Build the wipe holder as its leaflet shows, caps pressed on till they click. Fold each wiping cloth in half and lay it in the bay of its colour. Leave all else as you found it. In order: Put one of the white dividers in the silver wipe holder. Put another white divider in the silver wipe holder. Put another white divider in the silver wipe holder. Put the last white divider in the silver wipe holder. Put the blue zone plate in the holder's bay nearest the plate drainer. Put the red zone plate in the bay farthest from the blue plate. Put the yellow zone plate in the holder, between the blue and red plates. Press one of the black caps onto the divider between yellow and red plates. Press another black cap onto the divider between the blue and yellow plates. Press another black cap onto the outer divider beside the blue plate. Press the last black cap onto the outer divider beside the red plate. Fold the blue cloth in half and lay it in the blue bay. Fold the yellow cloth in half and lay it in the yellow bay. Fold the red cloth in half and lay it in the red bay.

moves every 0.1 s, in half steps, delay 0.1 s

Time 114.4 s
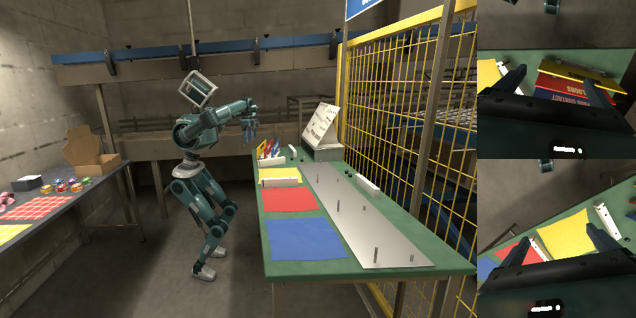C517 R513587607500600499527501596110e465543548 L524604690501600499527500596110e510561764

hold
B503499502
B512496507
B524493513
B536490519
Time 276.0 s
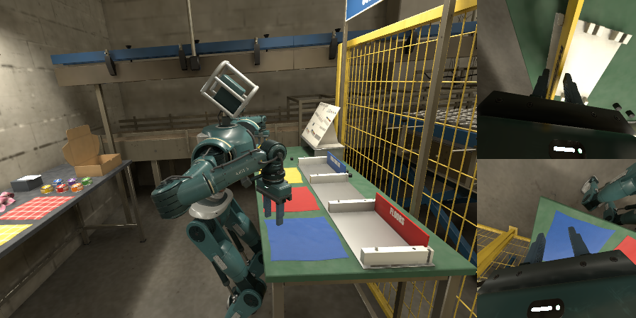C517 R524606417499600500449499586046e454572395 L543629713500600500594500467029e494568656

hold
hold
L500500500501500501472
hold
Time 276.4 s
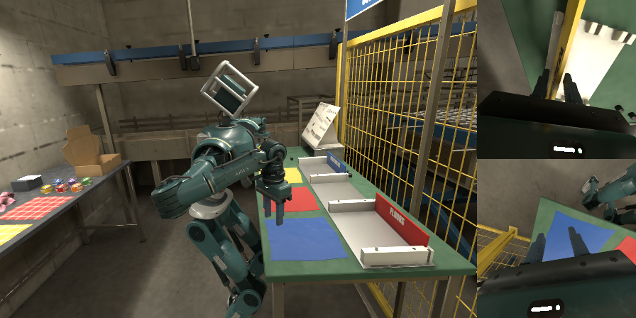C517 R524606417499600500449499586046e454572395 L543631713500600500594500467029e494569656

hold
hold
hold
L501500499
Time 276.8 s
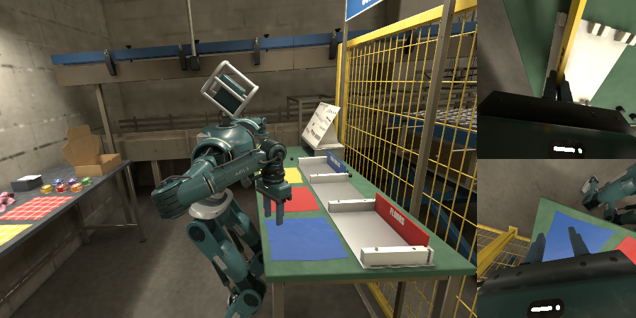C517 R524606417499600500449499586046e454572395 L543631713499600500594501467005e494569656

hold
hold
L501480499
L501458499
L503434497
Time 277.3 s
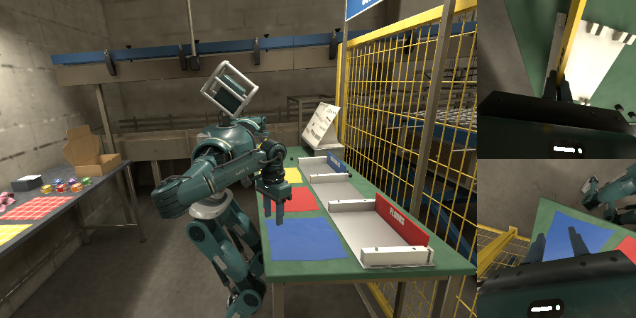C517 R524606417499600500449499586046e454572395 L543628713499600500594501467005e494568656

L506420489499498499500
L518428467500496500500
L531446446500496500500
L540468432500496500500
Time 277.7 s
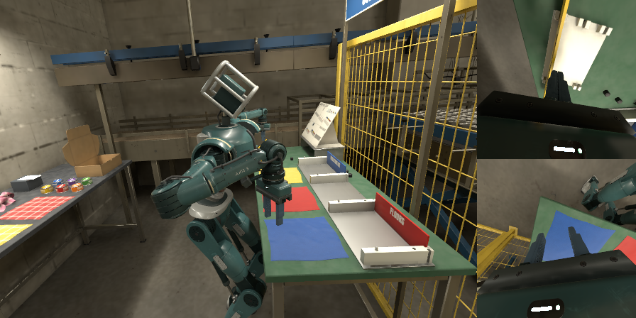C517 R524606417499600500449499586046e454572395 L546612708500600500595500468000e493563655

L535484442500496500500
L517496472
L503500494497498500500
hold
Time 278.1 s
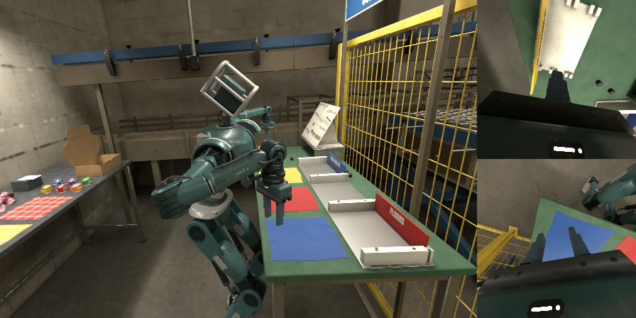C517 R524606417499600500449499586046e454572395 L551609698500600501596500470000e490561654

hold
L490498516500502500528
L479496532
L474496540500502500500
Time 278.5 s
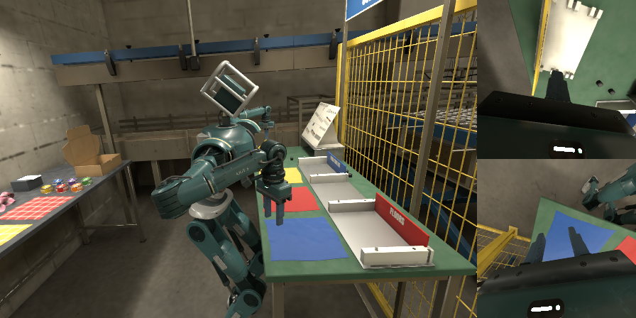C517 R524606417499600500449499586046e454572395 L550609701500600500595500470003e491561654

L476496538500504500500
L477496537500504500500
L477498534501504499500
L484498521
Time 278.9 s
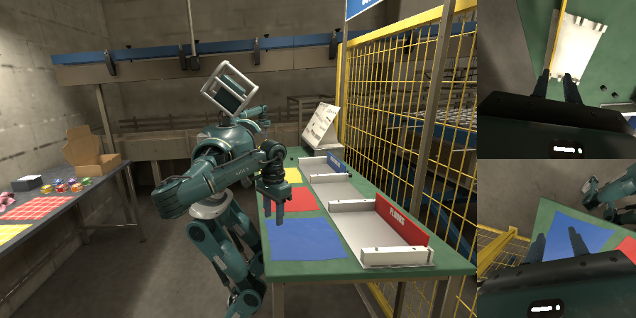C517 R524606417499600500449499586046e454572395 L544608709500600499595500468028e493561655

hold
hold
hold
hold
L500512503
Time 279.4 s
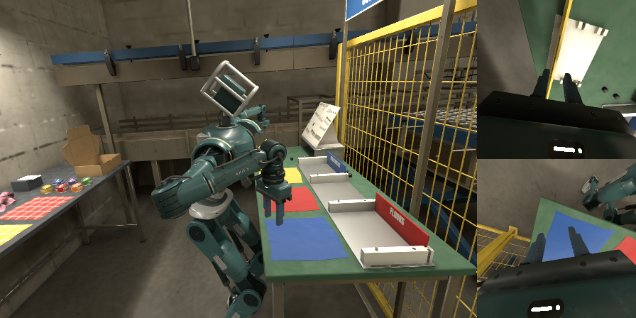C517 R524606417499600500449499586046e454572395 L543608711501600500594499467028e493561655

L500526503
L500540506499500501500
L499548507
L499552504
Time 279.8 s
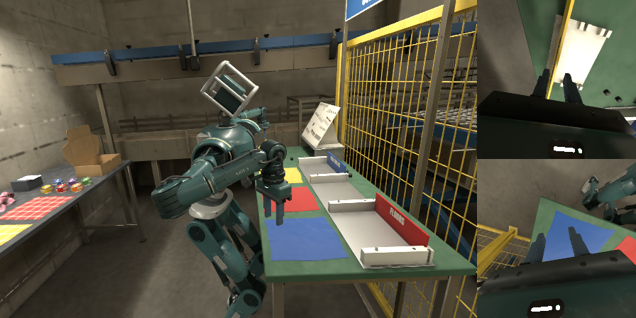C517 R524606417499600500449499586046e454572395 L543613712500600500594500467028e494563655

L500554500
L500554500
L500552500
L500542500
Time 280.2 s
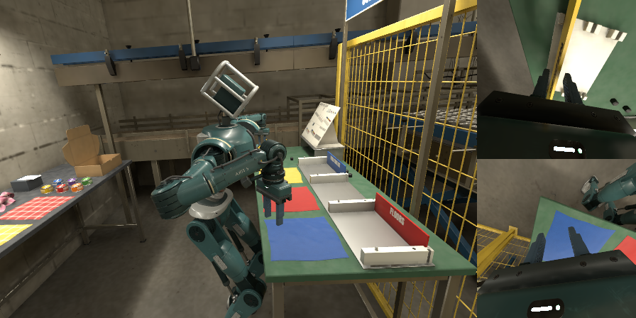C517 R524606417499600500449499586046e454572395 L543625712500600499594500467028e494568655

L500528500
L500514500
hold
hold
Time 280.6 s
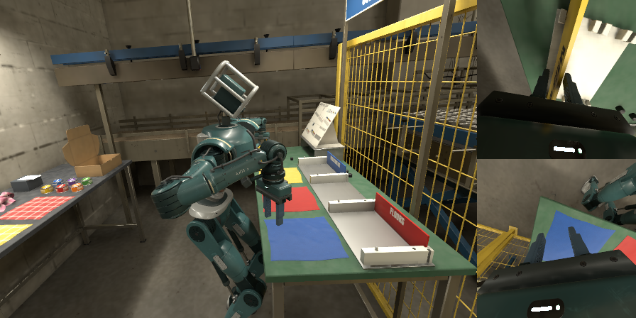C517 R524606417499600500449499586046e454572395 L543632712500600500594500467028e494570656

hold
L500500500501500501472
hold
L500500500500500500500
hold
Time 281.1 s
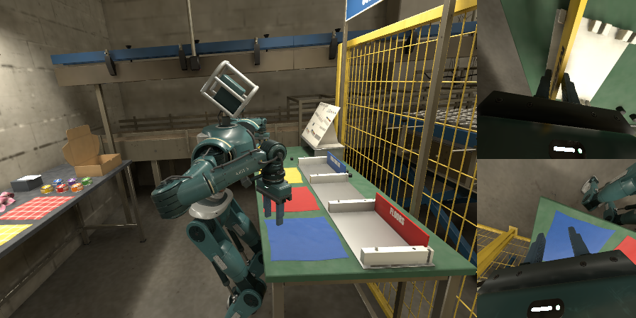C517 R524606417499600500449499586046e454572395 L543632712499600500594501467017e494570656

hold
hold
hold
hold
L500482500
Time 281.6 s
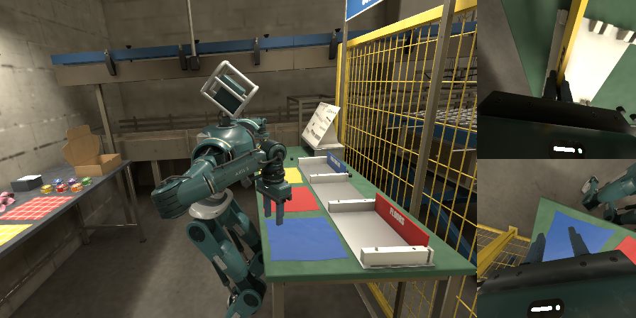C517 R524606417499600500449499586046e454572395 L543632713499600500594501467005e494570656

L500462500
L500440500
L501426499
L506424489
